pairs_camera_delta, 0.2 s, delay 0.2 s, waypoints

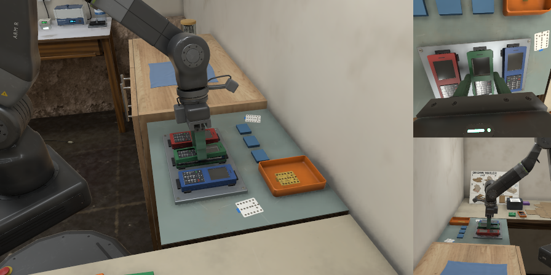R -18 26 743, 9 90 43, 22 41 -89, 51. Camera 469, -1 -83 -55

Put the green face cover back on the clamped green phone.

position x=+1 y=+4 z=+0 rotation rx=+2.8 ry=-0.8 rz=+2.3 grip=-10
